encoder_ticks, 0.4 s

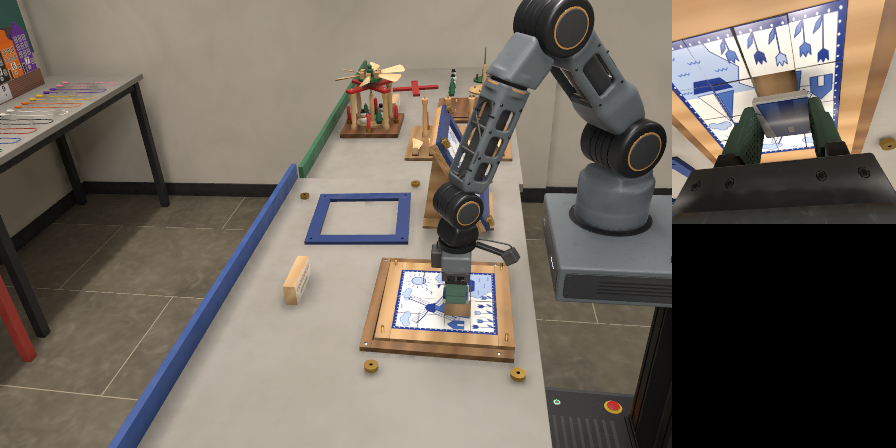R joints -32 31 125 -1 24 33, 365 191 72, 0 -1 -100, 0 100 -1, 49. Torso joints 577. Base. Camera 344 1138 775, 22 -84 -50, -97 -21 -9
1682,2395,3474,2039,2327,2426,49,577,0,0,2048

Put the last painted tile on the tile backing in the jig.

1678,2458,3426,2007,2391,2452,42,577,0,0,2048
